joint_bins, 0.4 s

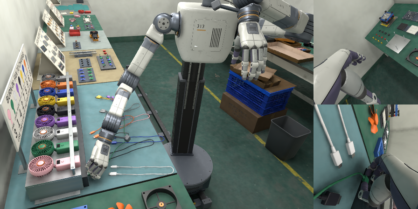R joints 15 30 -2 70 9 -38 -27, 610 -526 16, 17 -61 -77, 96 28 -1, 7, tips 17 31 106, 18 63 108, 7 43 74, -10 41 66, -21 39 59. L joints 104 12 -74 81 66 -96 64, 607 -15 497, 0 0 -100, -100 0 0, 96, tips 15 12 123, 21 -106 124, 4 -106 125, -13 -107 122, -28 -104 102. Torso joints 792. Base. Camera 1285 -321 791, -84 6 -54, 4 100 5

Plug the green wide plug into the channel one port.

128 128 128 128 128 128 128 8 128 131 128 128 128 128 128 128 128 128 128 128 128 128 128 128 128 128 128 128 128 128 255 128 128 128 128 128 128 128 128 128 128 128 128 128 128 128 128 128 128 128
